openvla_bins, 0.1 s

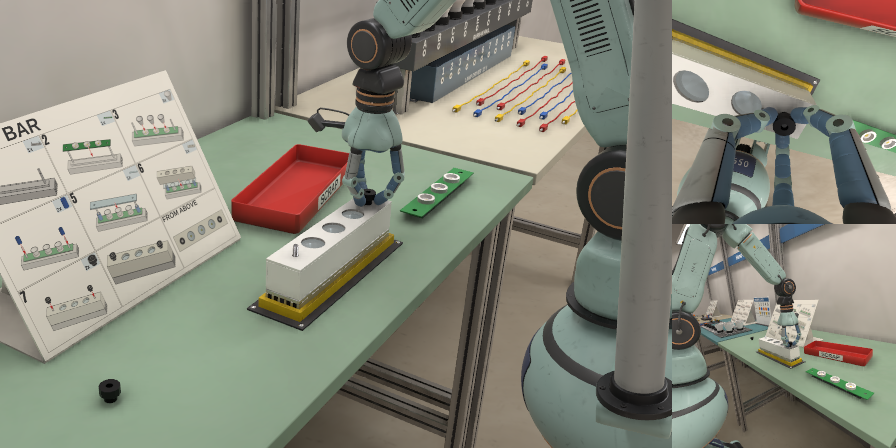R 51 -48 1326, -5 89 46, 63 -32 70, 19, tips 0 -17 146, 15 9 146, -17 7 146. Base. Camera 647, 5 -89 -45

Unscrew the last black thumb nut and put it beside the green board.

128 128 128 130 91 110 8 128 128 128 128 128 128 128 128 128 128 128 128
